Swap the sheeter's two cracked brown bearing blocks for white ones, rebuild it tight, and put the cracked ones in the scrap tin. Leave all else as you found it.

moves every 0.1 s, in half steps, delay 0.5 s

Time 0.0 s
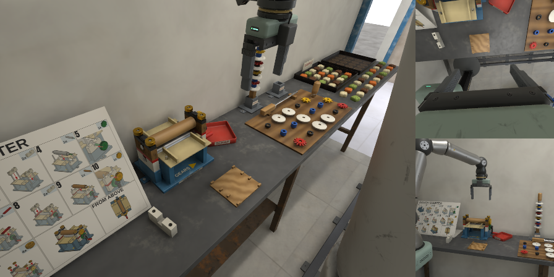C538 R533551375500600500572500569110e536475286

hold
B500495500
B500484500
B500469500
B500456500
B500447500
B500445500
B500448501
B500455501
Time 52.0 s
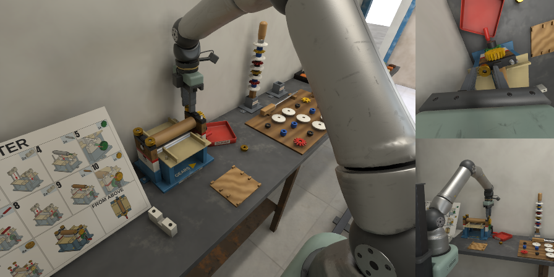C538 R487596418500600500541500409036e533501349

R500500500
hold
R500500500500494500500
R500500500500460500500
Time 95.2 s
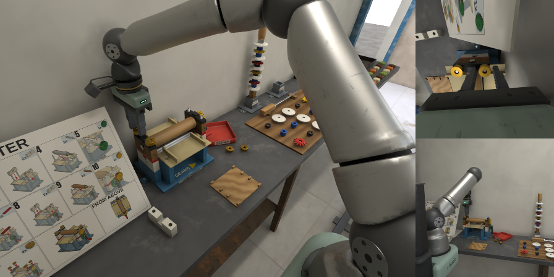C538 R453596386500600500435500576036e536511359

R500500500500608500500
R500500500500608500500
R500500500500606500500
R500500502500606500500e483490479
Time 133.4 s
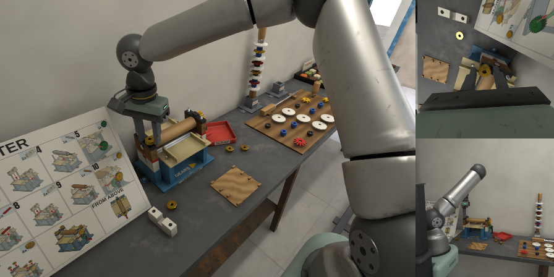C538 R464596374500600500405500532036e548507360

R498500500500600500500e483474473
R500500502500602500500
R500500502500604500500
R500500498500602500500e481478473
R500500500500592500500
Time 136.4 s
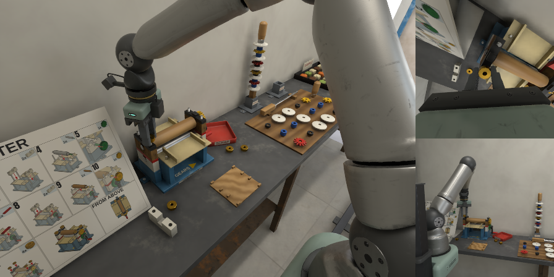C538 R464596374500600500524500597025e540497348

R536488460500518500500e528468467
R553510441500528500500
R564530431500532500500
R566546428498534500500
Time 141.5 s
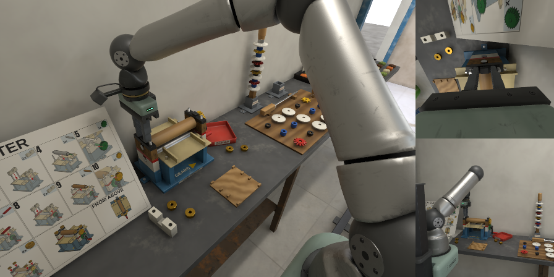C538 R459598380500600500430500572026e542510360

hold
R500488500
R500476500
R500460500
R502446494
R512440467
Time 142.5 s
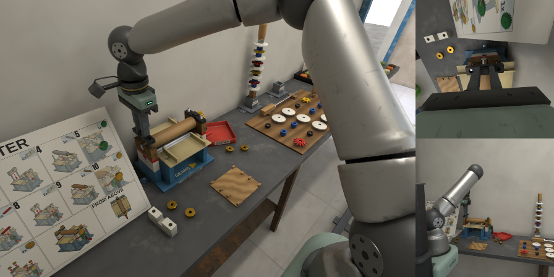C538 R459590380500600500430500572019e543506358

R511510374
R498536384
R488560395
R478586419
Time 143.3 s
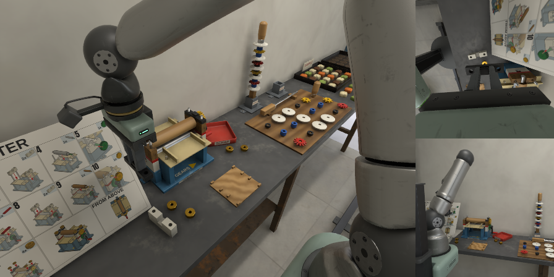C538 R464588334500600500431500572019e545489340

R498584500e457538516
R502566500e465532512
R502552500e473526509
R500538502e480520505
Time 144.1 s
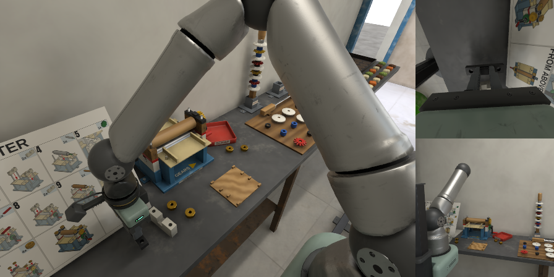C538 R460628326500600499431500572019e522506348

R500504500
hold
hold
R500500500500500500510
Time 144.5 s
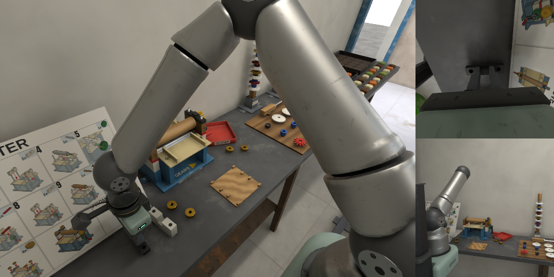C538 R460634326500600500431500572019e519509349

R500500500500500500508
hold
hold
hold
hold
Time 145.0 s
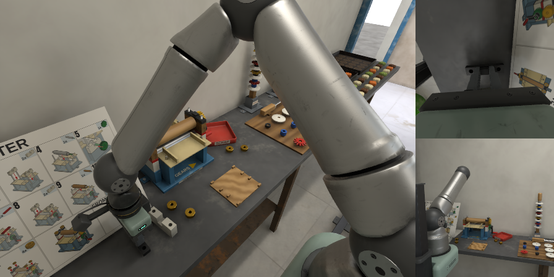C538 R460635326500600500430500572019e518510349

R500496500
R500490500
R500480500
R500472500
R502454504
R505436512
R510420529
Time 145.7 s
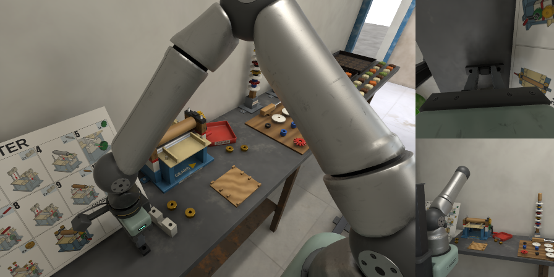C538 R460634326500600500431500572027e519509348

R517412547e572462498
R526414568e580468504
R533422586e578476504
R539436598e574484506
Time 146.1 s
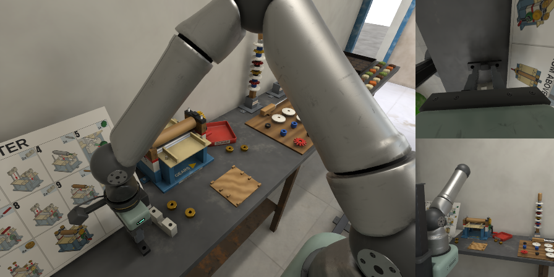C538 R460627326500600500431500572027e522506347

R540448604e565494512
R542458608e557502515
R544466611e549508517
R544472611e543514520
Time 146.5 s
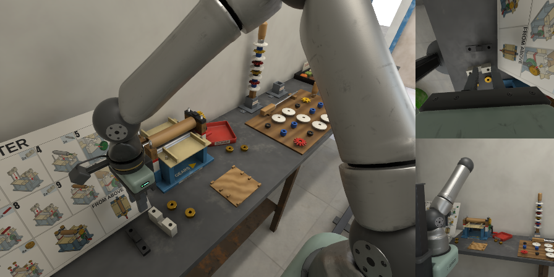C538 R465606339500600500431500572027e542496347

R544478613e537518524
R544484615e531524528
R546490615e526530529
R544496613e520534531
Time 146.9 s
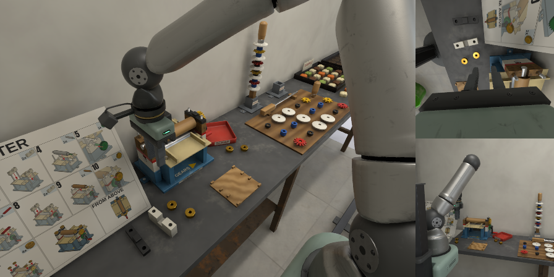C538 R473596359500600500430500572027e552495349

R542502606e514536533
R535512590e508536531
R526520568e503532526
R514528537e499522518
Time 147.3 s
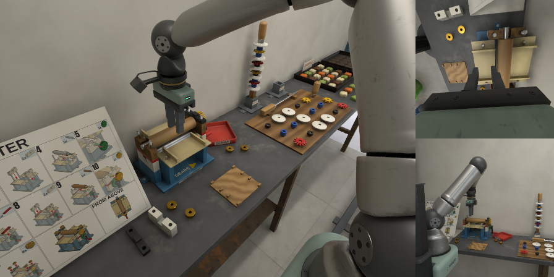C538 R482591385500600499430500572027e561499355

R503532510e497514512
R498526500e498510506
R498518500e498506504
R500512500e500504504
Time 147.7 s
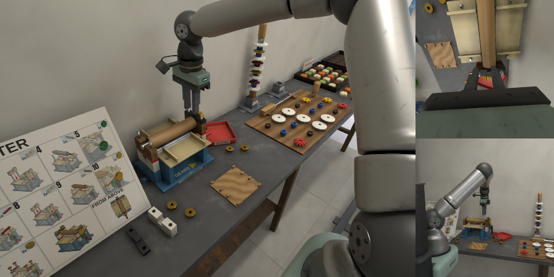C538 R491591408500600499430500572027e565508362

R500506498500500500473e500502502
R500502500
R500500500
hold
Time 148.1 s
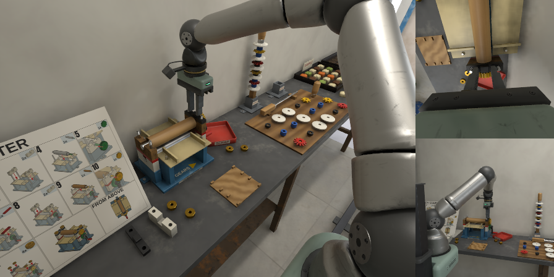C538 R493597413500600500431500572027e564512365

hold
hold
R500490500
R500476500
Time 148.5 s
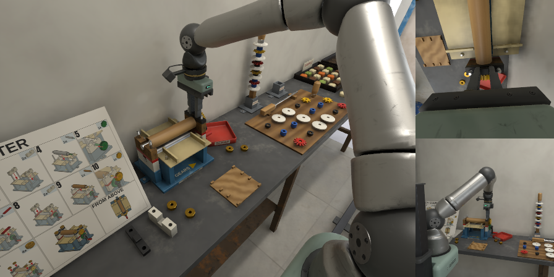C538 R493599413500600500431500572019e564512365

R500458500
R506452502500502500500
R533470514500514500500
R562500529500526500500
R582538539500536500500e542508504
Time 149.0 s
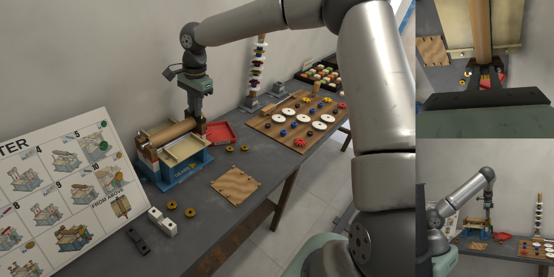C538 R493596413500600500431500572019e565511365

R590566541500544498500e543520510
R592580541500548500500
R588584539500548500500
R586586539500548500500
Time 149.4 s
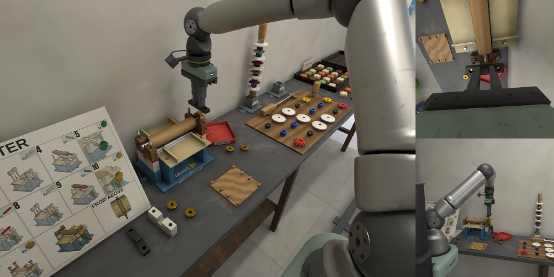C538 R500591416500600500438500579019e568508362

R584586539502546500500
R574576532502538500500
R559564525500530498500e521538517
R533554516500516498500
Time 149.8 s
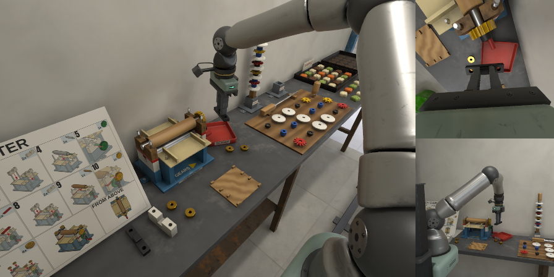C538 R520607426500600499470501595019e577513365

R510546505
R498534498
R498526500500500500500
R500518500
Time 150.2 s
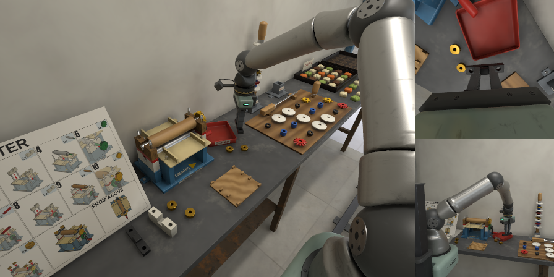C538 R535623432500600500497500600019e581519368

R500512500
hold
R500502500
hold
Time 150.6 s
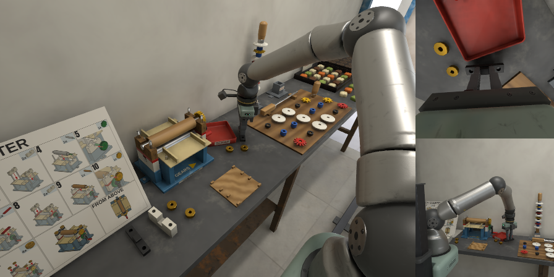C538 R537632434500600500502500600019e582525371

hold
R500502500500500500510
R500502500500500500508
hold
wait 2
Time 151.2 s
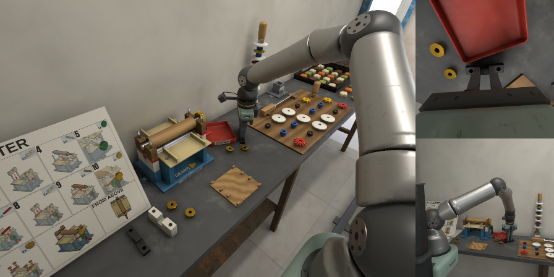C538 R537634434500600500502500600019e582527372

hold
R500492500
R500480500
R500466500
R500452500
R500436500
R496424498500498500527
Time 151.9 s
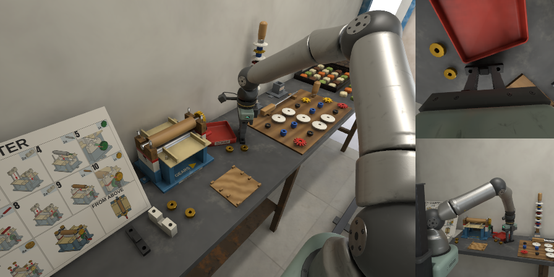C538 R537635434500600500502500600027e582527372

R479408489500490500500e502456472
R459400476500480500500
R434410462500470500500
R413428451500464500500
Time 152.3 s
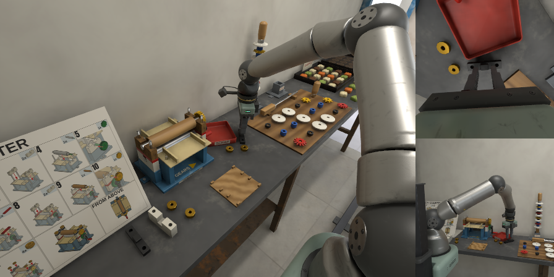C538 R537627434500600500502500600027e582523370

R401444442498462500500
R397454440498462500500e462482490
R393466440500462500500e460490496
R393476438500462500500e454492499
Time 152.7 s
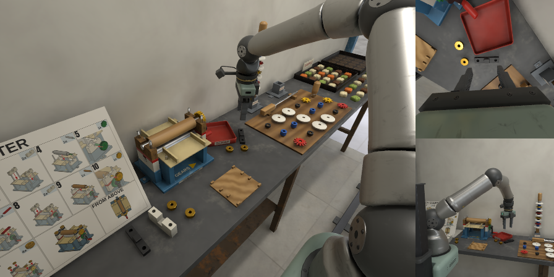C538 R531605430500600500491500600054e580510362

R391486436500462500500e448500505
R391498438500462500500
R405522445500468500500
R422544456500476502500
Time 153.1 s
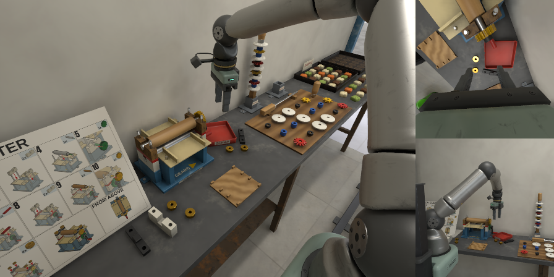C538 R512594418500600500465500594054e574506360

R457558476498488502500
R486562493
R500554500500500500500
R500538500
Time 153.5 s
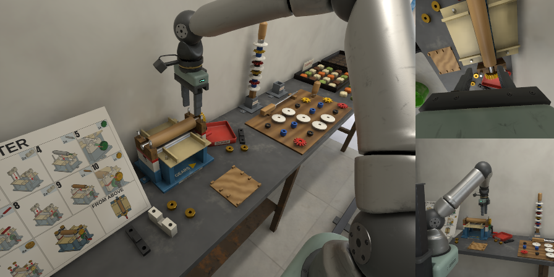C538 R488590404501600500439500579054e562505360

R502522500e501514510
R502512500500500500460
R500506500500500500460
R500502500500500500460
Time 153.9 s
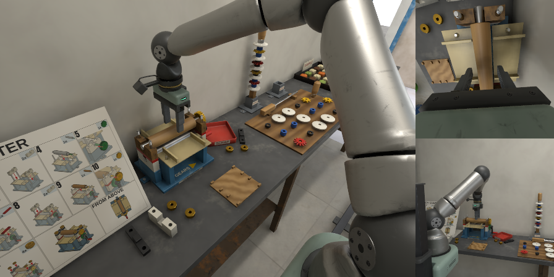C538 R477604398500600499431500572054e554512364

R500502500500500500490
R500502500500500500490
R500502500500500500490
hold
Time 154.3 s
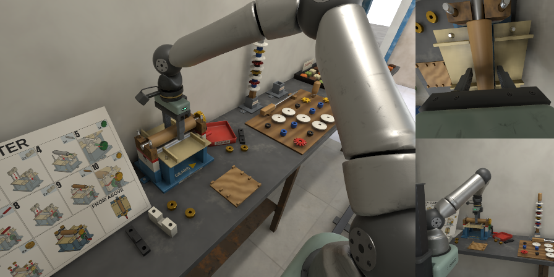C538 R477608398500600500431500572042e554514366

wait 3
R500490500
R500478500
R500458500
R500438502
R500420500
R506414496
R541436482e542460470
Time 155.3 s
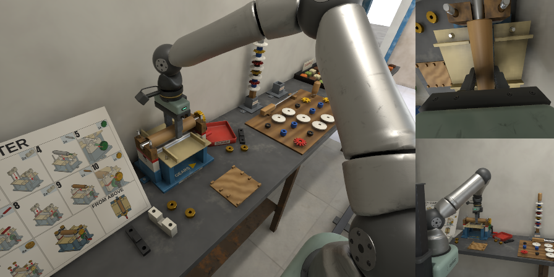C538 R477607398500600500431500572037e554513366

R576464468
R596494461
R596518457
R594538459
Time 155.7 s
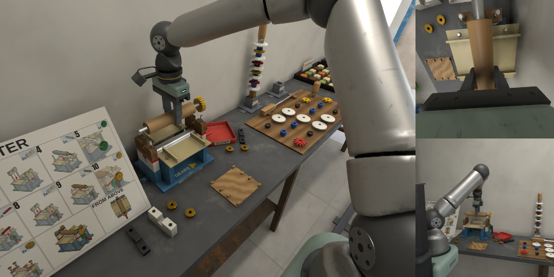C538 R477592398500600500431500572037e555508362

R588552461e556486471
R578568466
R566578472
R549586479
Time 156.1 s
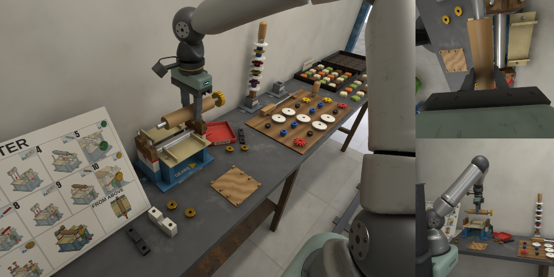C538 R497588390500600500431500572037e571496350

R537590484
R523580489
R510564495e494530534
R504546498
